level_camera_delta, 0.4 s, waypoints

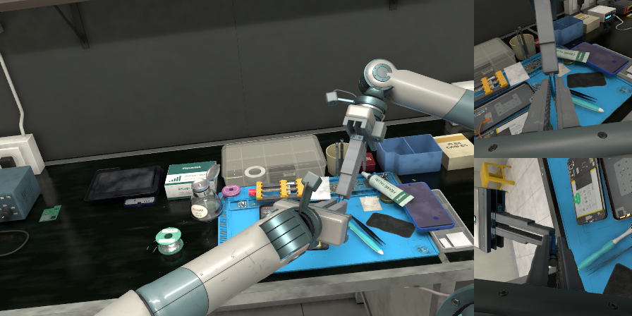R 153 566 766, -41 64 -65, 33 77 55, 10. L 135 579 736, 47 42 77, 85 0 -52, 9. Camera 690, -6 51 86, 99 12 0

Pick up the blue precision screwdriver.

R500500500500500500490 L499499498500500500515
